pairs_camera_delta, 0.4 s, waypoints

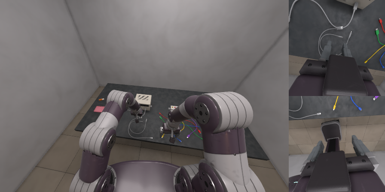R 161 265 650, 0 72 69, 100 1 -1, 94. L -60 180 891, 3 48 87, 100 5 -7, 36. Camera 1690, 0 -72 -69

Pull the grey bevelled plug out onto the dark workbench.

R: position x=+0 y=+0 z=+0 | L: position x=+69 y=-44 z=+133 rotation rx=+16.8 ry=+3.5 rz=+1.5
